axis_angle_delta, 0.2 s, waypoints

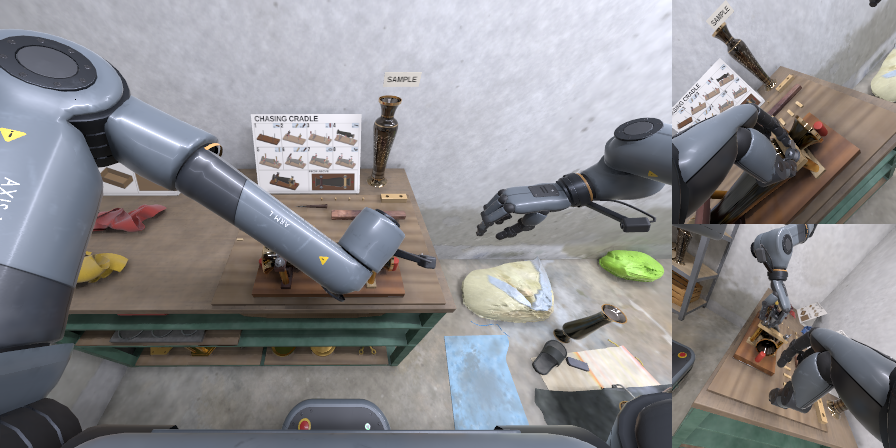R 463 -352 222, 5 24 -97, 17 95 24, 20, tips 17 21 124, 26 72 125, 6 44 75, -13 41 66. L 433 -89 160, 0 0 -100, -98 20 1, 10, tips 17 -27 123, 25 -65 125, 6 -44 75, -13 -40 67. Base. Head 0 47. Camera 130 0 603, 68 0 -73, 0 -100 0

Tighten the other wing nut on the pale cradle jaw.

right position: 0.0 0.0 0.0; gripper: 2.0; thumb: 0.0 0.0 0.0; index: 0.0 0.1 0.0; middle: 0.0 0.0 -0.1; ring: 0.0 0.0 0.0
left position: 0.0 0.0 0.0; rotation: -0.05 0.00 -1.00 9.5; gripper: 0.9; thumb: 0.0 0.1 0.0; index: 0.0 -0.1 0.0; middle: 0.0 0.0 -0.2; ring: 0.0 -0.1 0.0
